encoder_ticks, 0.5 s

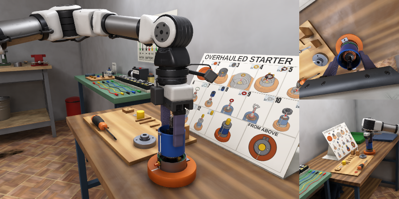R joints -12 104 96 106 78 81 -59, 609 -321 99, 0 0 -100, -55 -84 0, 62. Torso joints 609. Camera 241 -568 298, 74 63 -25, 64 -77 -2
1913,3229,3135,3254,2935,2968,1374,62,609

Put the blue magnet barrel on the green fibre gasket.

1914,3226,3140,3256,2940,2964,1372,53,609
